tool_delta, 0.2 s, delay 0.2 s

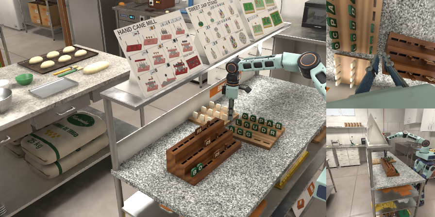R 321 898 1556, 0 100 0, -25 0 -97, 15. Base. Camera 1046, -2 48 88, 100 4 0

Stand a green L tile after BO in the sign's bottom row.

R529410518500500533500 B500500500
